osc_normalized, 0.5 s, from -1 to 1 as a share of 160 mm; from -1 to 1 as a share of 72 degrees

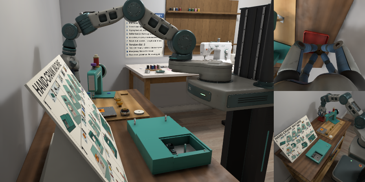R 725 -211 83, 18 -6 -98, 85 -49 19, 23, tips 0 -21 155, 21 0 155, 0 20 155, -21 0 155. Base. Camera 657 812 324, -26 -93 -26, -96 27 0

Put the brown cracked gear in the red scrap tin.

[-0.002, 0.000, -0.135, 0.000, 0.000, 0.000, 0.90, 0.000, 0.000, 0.000, 0.000, 0.000, 0.000, 0.000, 0.000, 0.000, 0.000, 0.000, 0.000, 0.000, 0.000, 0.000]
